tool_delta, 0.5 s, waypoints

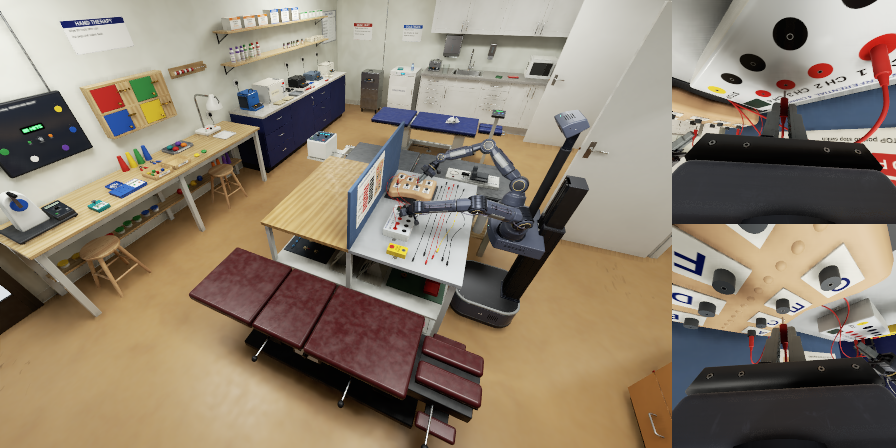R 623 1132 1853, -66 72 -23, 34 0 -94, 10. L 424 1161 1478, -23 72 65, -94 0 -34, 11. Base. Camera 1270, -1 64 77, 100 2 0

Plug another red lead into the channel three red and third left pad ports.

R507501507500500500490 L507501508500500500490 B500500500
